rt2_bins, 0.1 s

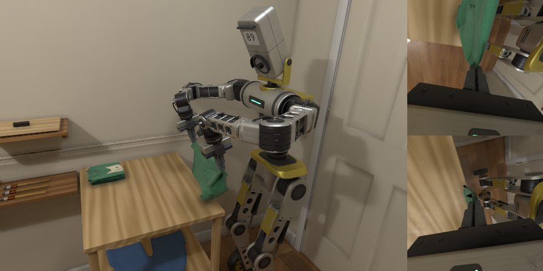R 321 -189 994, -28 0 -96, -96 -2 28, 3. L 316 108 993, -29 0 -96, -96 -2 29, 3. Base. Camera 748 949 1488, -36 -86 -36, -93 38 2

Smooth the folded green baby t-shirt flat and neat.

0 121 131 127 127 131 128 255 122 131 128 127 131 128 252 128 128 128
